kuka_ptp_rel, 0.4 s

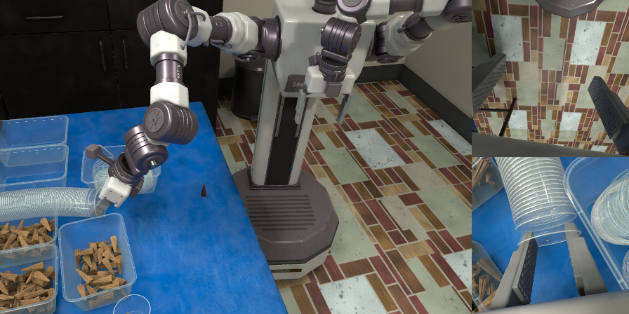R joints -55 142 18 79 -69 10 38, 503 -582 26, -9 -53 -84, -99 17 0, 34. L joints 131 3 -89 124 -67 35 -141, 307 -38 138, 0 0 -100, 0 100 0, 104. Torso joints 498. Camera 1132 -381 723, -75 12 -65, 9 99 8

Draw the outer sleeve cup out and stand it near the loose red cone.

R: PTP_REL {A1 0.16, A2 0.37, A3 0.83, A4 0.67, A5 -0.23, A6 0.85, A7 0.76}
R: GRIP(36.9)
